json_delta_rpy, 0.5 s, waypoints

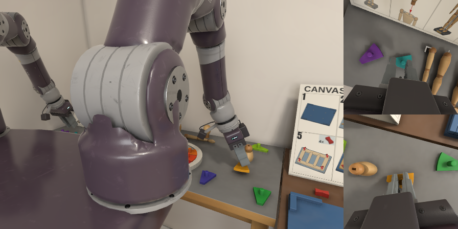R 499 -301 43, 13 -40 -91, -95 -31 0, 12. L 546 469 65, 45 1 -89, 2 -100 0, 22. Base. Camera -139 -314 383, 89 36 -29, 37 -93 -2

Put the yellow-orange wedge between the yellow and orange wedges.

{"right": {"position": {"x": 44.3, "y": 23.8, "z": 61.1}, "rotation": {"roll": 0.0, "pitch": 2.0, "yaw": 34.4}, "grip": 0.00}, "left": {"position": {"x": -0.3, "y": -0.2, "z": 0.2}}}
